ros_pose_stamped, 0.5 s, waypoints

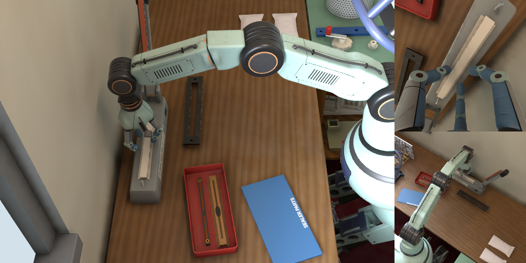R 621 71 99, -5 1 -100, 100 6 -5, 38, tips 0 -28 147, 23 14 146, -23 14 146. Base. Camera 287 1017 1317, 12 -62 -77, -99 -9 -8
pose: {position: {x: 0.6210, y: 0.0709, z: 0.0987}, orientation: {x: -0.687, y: -0.726, z: 0.014, w: 0.019}}
gripper: {position: 0.0384}
thumb: {thumb_x: 0.0000, thumb_y: -0.0284, thumb_z: 0.1466}
index: {index_x: 0.0227, index_y: 0.0141, index_z: 0.1464}
middle: {middle_x: -0.0225, middle_y: 0.0140, middle_z: 0.1464}
base: {forward: 0.0000, left: 0.0000, turn_left: 0.000}

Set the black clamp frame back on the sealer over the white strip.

pose: {position: {x: 0.6057, y: 0.0562, z: 0.1009}, orientation: {x: -0.687, y: -0.726, z: 0.011, w: 0.018}}
gripper: {position: 0.0637}
thumb: {thumb_x: 0.0000, thumb_y: -0.0450, thumb_z: 0.1464}
index: {index_x: 0.0391, index_y: 0.0224, index_z: 0.1468}
middle: {middle_x: -0.0390, middle_y: 0.0228, middle_z: 0.1468}
